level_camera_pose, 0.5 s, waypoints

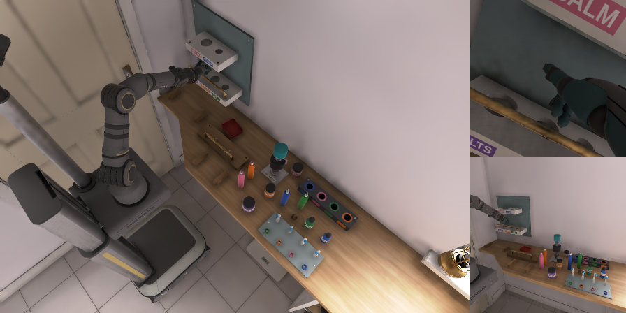R -155 977 1041, -2 90 44, 76 -27 59, 0, tips 54 80 67, 19 51 76, 4 52 81. Base. Camera 1223, 1 86 52, 100 -1 0
R461744510498590544576473559000t500500500i500500500m500500500 B500500500

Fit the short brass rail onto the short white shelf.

R465756482502593536580476556000t499500500
